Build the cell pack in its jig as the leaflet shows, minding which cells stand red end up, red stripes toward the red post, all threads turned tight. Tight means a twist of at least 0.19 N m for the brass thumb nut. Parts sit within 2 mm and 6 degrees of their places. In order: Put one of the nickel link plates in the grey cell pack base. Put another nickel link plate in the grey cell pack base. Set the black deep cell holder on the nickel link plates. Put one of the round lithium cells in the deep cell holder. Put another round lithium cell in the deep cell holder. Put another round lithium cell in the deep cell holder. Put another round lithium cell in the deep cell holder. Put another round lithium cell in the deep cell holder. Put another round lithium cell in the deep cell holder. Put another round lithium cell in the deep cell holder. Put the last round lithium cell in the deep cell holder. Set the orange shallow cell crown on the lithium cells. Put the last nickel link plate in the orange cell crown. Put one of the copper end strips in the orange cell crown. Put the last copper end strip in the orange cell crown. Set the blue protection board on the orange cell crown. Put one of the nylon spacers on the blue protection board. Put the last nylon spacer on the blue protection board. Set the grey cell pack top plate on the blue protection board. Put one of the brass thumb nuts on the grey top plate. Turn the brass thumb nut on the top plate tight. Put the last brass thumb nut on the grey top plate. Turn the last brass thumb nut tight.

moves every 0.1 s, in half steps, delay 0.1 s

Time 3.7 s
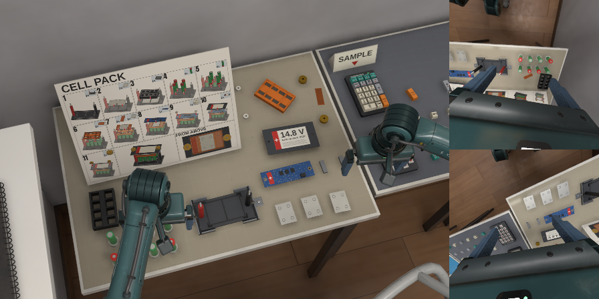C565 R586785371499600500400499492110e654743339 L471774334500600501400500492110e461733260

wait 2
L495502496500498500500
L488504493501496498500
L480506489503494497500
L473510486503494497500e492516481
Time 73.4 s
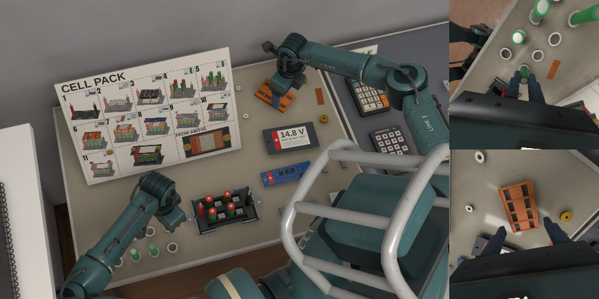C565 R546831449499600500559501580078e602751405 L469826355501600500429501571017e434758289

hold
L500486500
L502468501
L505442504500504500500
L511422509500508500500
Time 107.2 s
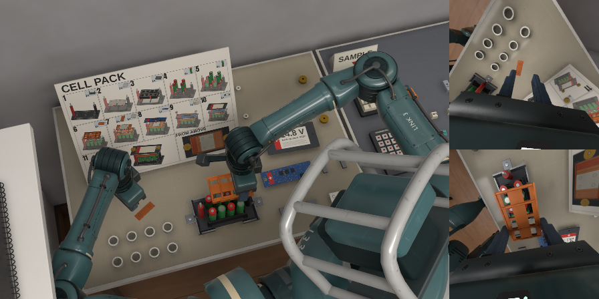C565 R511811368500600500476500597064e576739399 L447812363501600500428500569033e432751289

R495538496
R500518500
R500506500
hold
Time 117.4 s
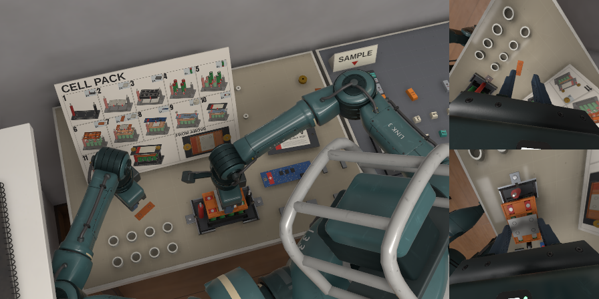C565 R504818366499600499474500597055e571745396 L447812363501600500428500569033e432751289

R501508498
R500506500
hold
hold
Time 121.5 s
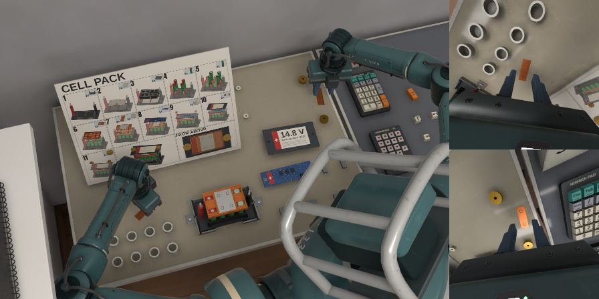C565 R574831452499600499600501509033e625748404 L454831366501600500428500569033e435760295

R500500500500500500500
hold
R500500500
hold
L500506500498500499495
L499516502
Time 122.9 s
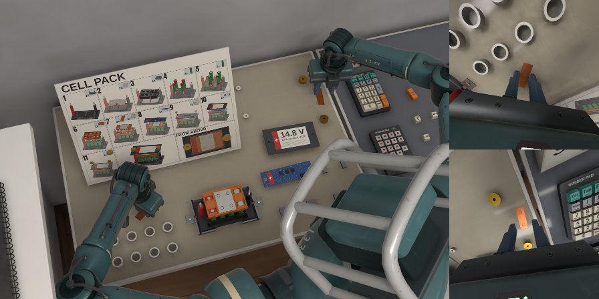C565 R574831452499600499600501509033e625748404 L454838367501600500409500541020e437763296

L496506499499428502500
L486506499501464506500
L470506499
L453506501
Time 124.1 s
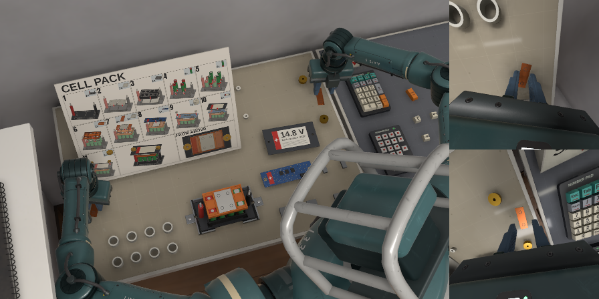C565 R574831452499600500600501509033e625748404 L417838370498600501400498509020e438762301

L442504505
L462504503
L477504500500508500500
L489504501498522496500
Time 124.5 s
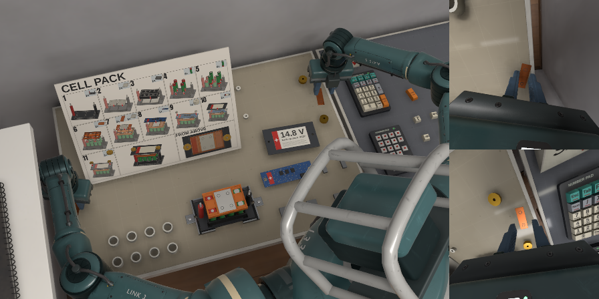C565 R574831452499600500600501509033e625748404 L408839371499600501401499511020e439762305

L497504500497548495500
L500504500500578497500
L500504500501596498500
L498504499500602500500
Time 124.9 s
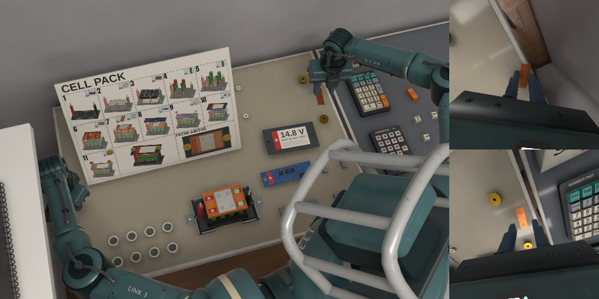C565 R574831452499600500600501509033e625748404 L408839371501600500419501558020e440762306

L500504500498604499500e502494504
L501504498498604499500
L503500500500578497500
L500492500500528500500
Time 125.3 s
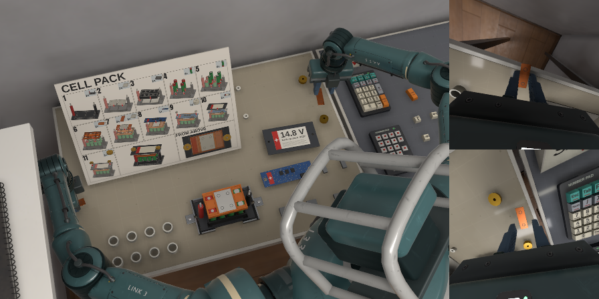C565 R574831452499600500600501509033e625748404 L408839371501600500475501597020e440761307

L493488499500498500513
L484488495500494500500
L478492492
L475494493
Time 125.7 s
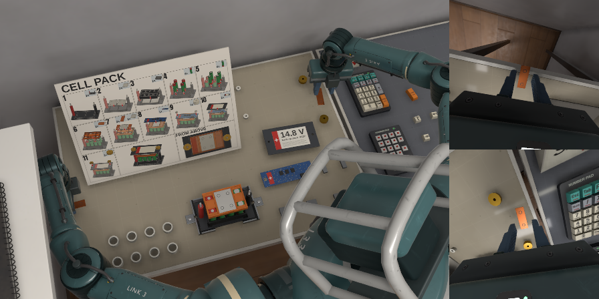C565 R574831452499600499600501509033e625748404 L405836370501600500474500597033e440760307

L480496496
hold
hold
hold
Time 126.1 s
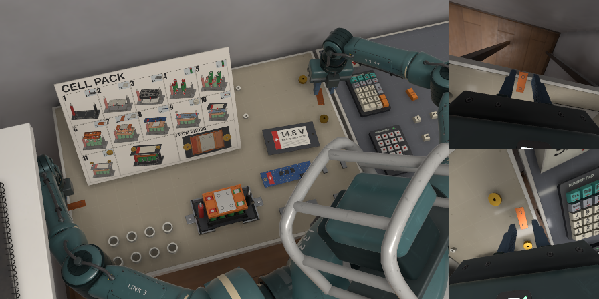C565 R574831452499600499600501509033e625748404 L402836369501600500474500597033e440760308

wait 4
L498508499500496500500
L498514499500494500500
L498516499500496500500
L500514500
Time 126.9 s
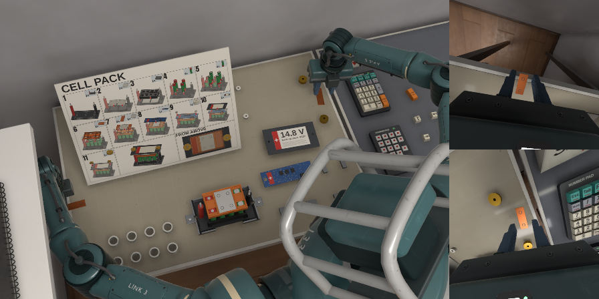C565 R574831452499600499600501509033e625748404 L402838369501600500471501596033e441761309

hold
hold
L500502500500500500478
hold
hold
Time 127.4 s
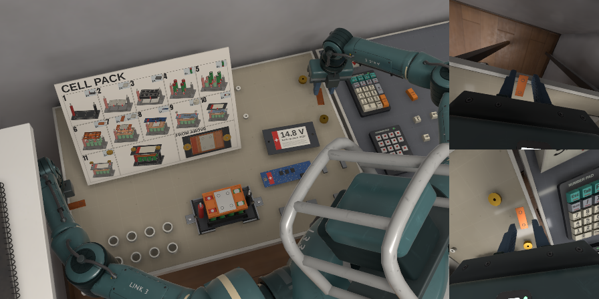C565 R574831452499600500600501509033e625748404 L402839369501600500471500596029e441762309

L500502497
hold
hold
hold
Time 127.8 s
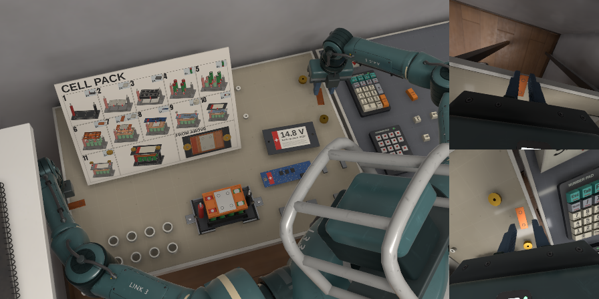C565 R574831452499600499600501509033e625748404 L402839369501600500471500596018e441762309

L500502500500500500490
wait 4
L503488500
L508476499500504500500
L533466501500518500500
L558466501500532500500e476480460
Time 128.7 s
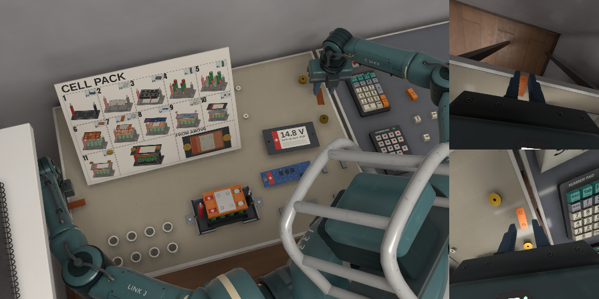C565 R574831452499600499600501509033e625748404 L404836369501600500474500596018e439760305

L576470502500538500500e479480460
L580474500500538497500e486486470
L580476500500538497500
L580476500500540497500
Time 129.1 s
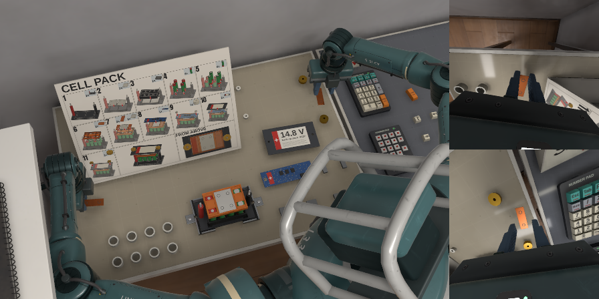C565 R574831452499600499600501509033e625748404 L420829369501600500501500600018e435756297

L580478500498540499500
L581476502500540500500
L580476503500538500500
L577478501500538497500
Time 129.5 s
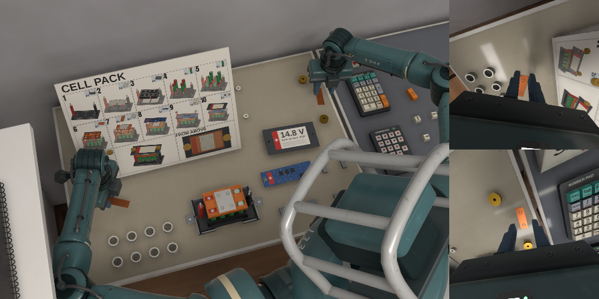C565 R574831452499600499600501509033e625748404 L437824369500600500531500595018e434755295

L580478500500540497500
L581476502500540500500e501490514
L581476502500538500500
L578476502500538500500
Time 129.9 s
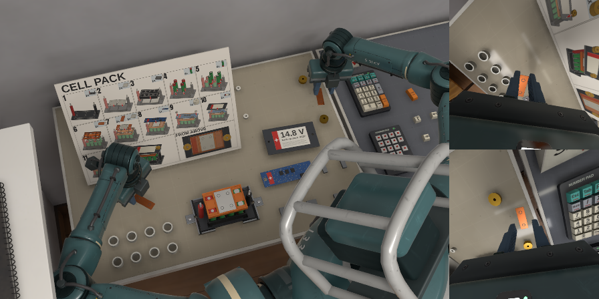C565 R574831452499600499600501509033e625748404 L454819369500600500557500582018e435754298

L578476502498538499500
L581476502500540497500
L580476500501538498500
L580476500500540500500
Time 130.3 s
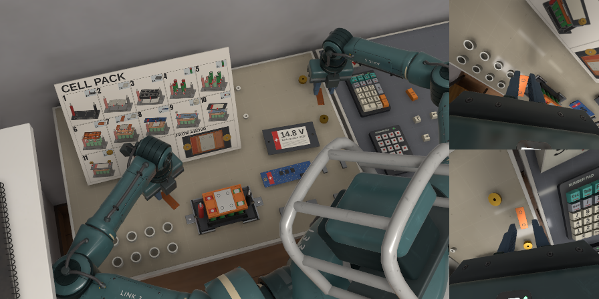C565 R574831452499600499600501509033e625748404 L472814370501600500579499562018e437754304

L578478502500538500500
L578486502500538500500
L568510501500536500500
L558534501501530498500
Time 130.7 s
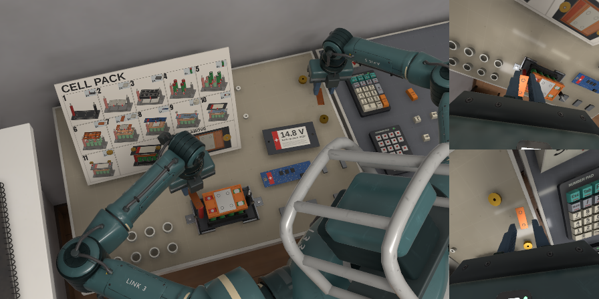C565 R574831452499600499600501509033e625748404 L489810370500600500593500537018e441755313

L533540501500518497500
L513534500e508508509
L503520500500500500500e503500505
L500506500e500502500
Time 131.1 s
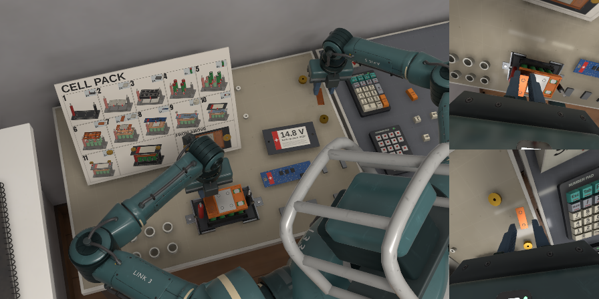C565 R574831452499600499600501509033e625748404 L495818370501600500597499526018e443757316

hold
hold
hold
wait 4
L500504500
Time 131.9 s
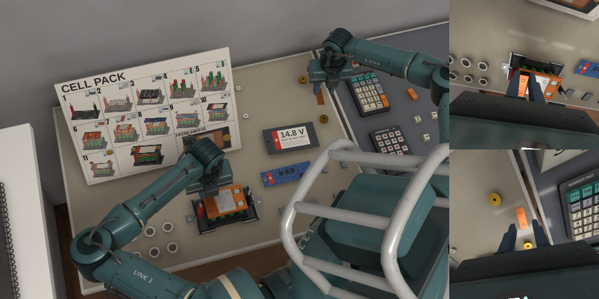C565 R574831452499600499600501509033e625748404 L495818370501600500596499526018e443758315

L502508501500502500500
L502508501
L503506500
L501504498
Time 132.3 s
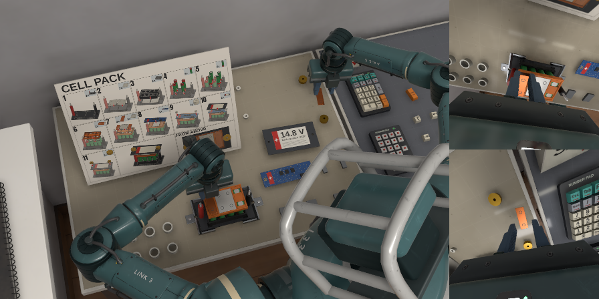C565 R574831452499600499600501509033e625748404 L495819370501600500597499526018e443758316

hold
hold
hold
L500500500500500500510
L500500500500500500508
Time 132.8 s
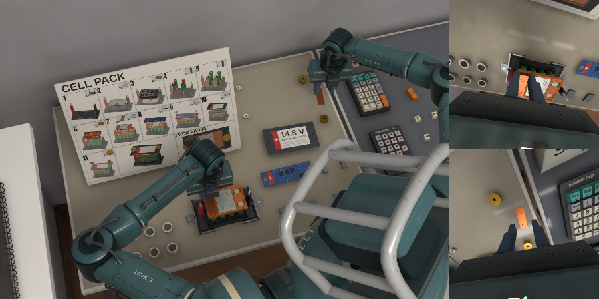C565 R574831452499600499600501509033e625748404 L495820370501600500597499526021e443758316

hold
hold
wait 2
R496510502500500500495 L499488502
R493522505 L492476504
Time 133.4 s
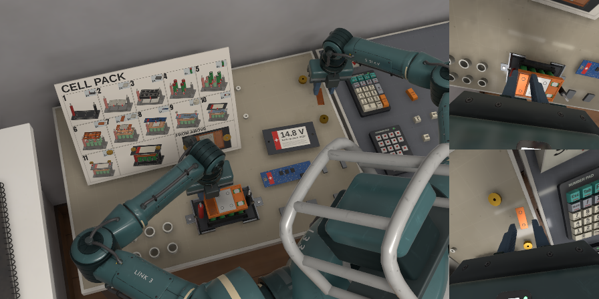C565 R574831452499600500600501509029e625749404 L495819370501600500597499526026e443758316

R495532503 L466472513
R497534503500502500493 L435478522
R497528500 L412486529
R500518500500504500500 L401492533
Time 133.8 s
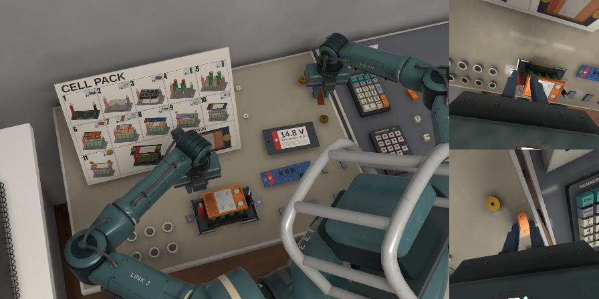C565 R573838453499600499600501508021e621753404 L483814374501600500597499526026e440754312

R502508501500522500500 L397494535
R502508501500538500500 L394496538
R512508502499530494500 L394498538
R523508498499512492500 L397496538
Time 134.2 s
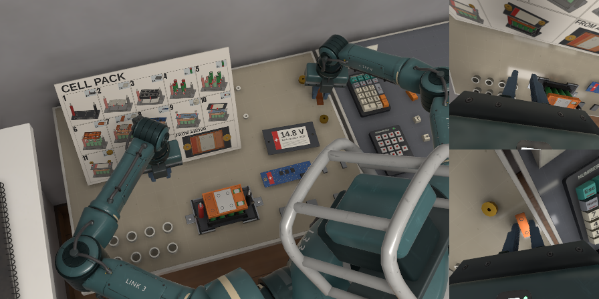C565 R573838453500600499599500489021e621753404 L460813382501600500597499526026e439752310

R528508494 L405496534
R528508494498504496500 L416496530
R519508495499516502500 L440496523
R508508496501534506500 L463498514
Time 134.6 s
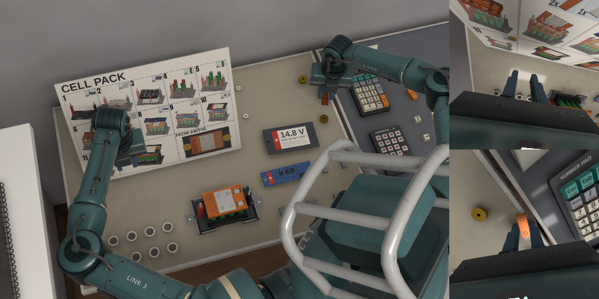C565 R578838452501600499599499483021e625752403 L442812388501600500597499526026e440751313

R504508498500562503500 L484500507
R503508497500586500500
R503508497498598499500
R504508498498602499500 L500500500
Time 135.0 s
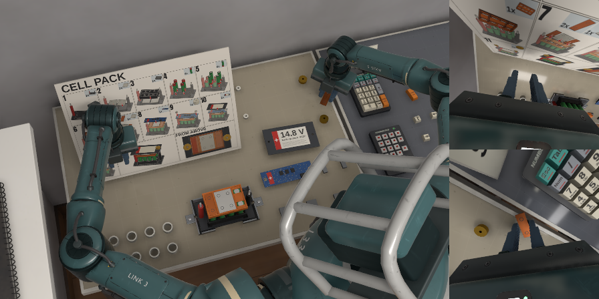C565 R578838452499600500574501433021e626752403 L440812389501600500597499525026e440751314

R503508500498602499497
R503506497498594499500e496496502
R503500497
R503492497498510499514
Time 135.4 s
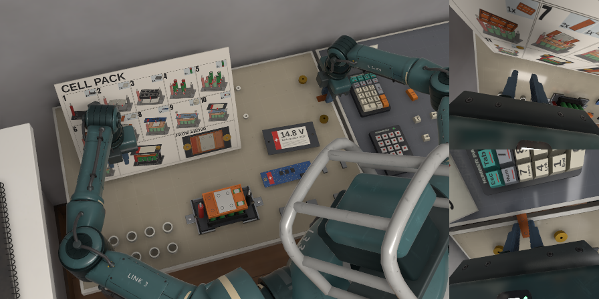C565 R578838452499600500523500403019e626751403 L440812389501600500597499526026e440751314

R512490502498494499500
R521490506500496500500
R526494509
R525494507
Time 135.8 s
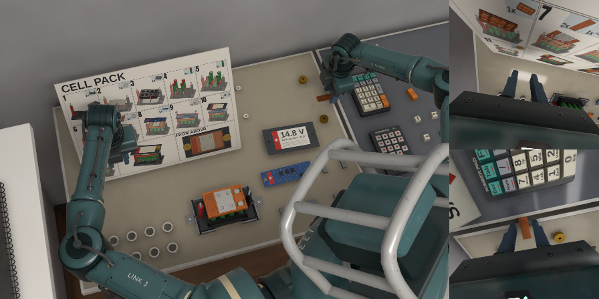C565 R582836453499600499526500403033e628750403 L440812389501600500597499526026e440751314

R516496503
hold
hold
hold
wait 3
